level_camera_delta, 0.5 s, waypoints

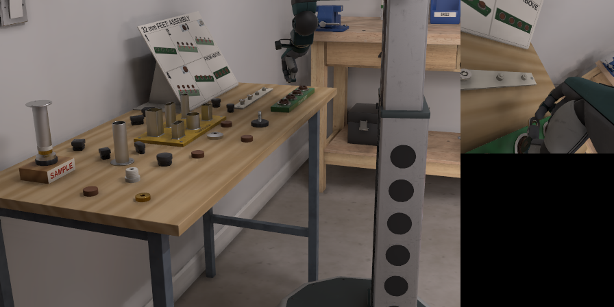R 179 450 2059, 0 100 1, -21 -1 98, 6, tips 18 31 107, 18 61 108, 7 45 64. Base. Camera 504, -1 32 95, 100 4 0

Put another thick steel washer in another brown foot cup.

R523510491500505499494t500506498i501493497m500500500 B500500500
